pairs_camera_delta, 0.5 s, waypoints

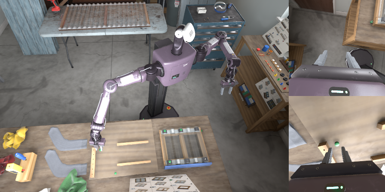R -356 418 1354, -4 77 64, 100 8 -4, 30. L 710 -27 1499, 5 83 55, -99 11 -8, 62. Base. Camera 1404, 2 -58 -82

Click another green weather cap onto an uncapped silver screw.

R: position x=+0 y=+13 z=+21 | L: position x=+0 y=+0 z=+0 rotation rx=+0.0 ry=-0.1 rz=+0.0 | base forward=+0 left=+0 turn_left=+0.0
